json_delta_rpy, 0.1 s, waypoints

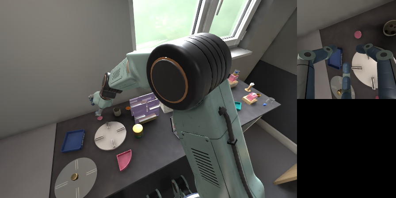R 562 251 171, 41 41 -81, -58 -57 -58, 46, tips 0 -31 147, 27 16 147, -26 15 147. Base. Camera 54 176 669, 64 -29 -71, -41 -91 0

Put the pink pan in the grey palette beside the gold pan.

{"arm": {"position": {"x": 4.0, "y": 1.5, "z": -10.0}, "rotation": {"roll": -0.3, "pitch": 0.4, "yaw": 0.0}, "thumb": {"thumb_x": 0.0, "thumb_y": -0.1, "thumb_z": 0.0}, "index": {"index_x": 0.3, "index_y": 0.4, "index_z": -0.1}, "middle": {"middle_x": -0.2, "middle_y": 0.0, "middle_z": 0.0}}, "base": {"forward": -0.2, "left": -0.2, "turn_left": 0.0}}
